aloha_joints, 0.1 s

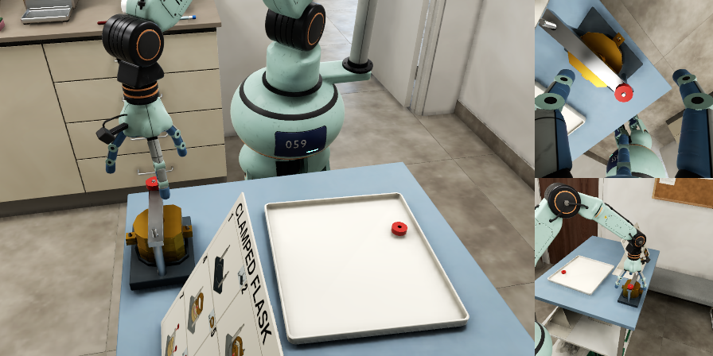R joints 46 28 92 6 53 117, 368 -383 160, 2 -3 -100, -97 -24 -2, 142, tips 0 -82 147, 71 41 146, -71 41 146. Torso joints 287. Base. Camera 1155 -324 693, -79 17 -59, 21 98 -1
[0.801, 0.482, 1.614, 0.112, 0.927, 2.040, 1.00, 0.000, -0.082, 0.147, 0.071, 0.041, 0.146, -0.071, 0.041, 0.146, 0.287, 0.000, 0.000, 0.000]

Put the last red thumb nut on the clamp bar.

[0.801, 0.481, 1.615, 0.112, 0.927, 2.040, 1.00, 0.000, -0.080, 0.147, 0.069, 0.040, 0.146, -0.068, 0.040, 0.146, 0.287, 0.000, 0.000, 0.000]
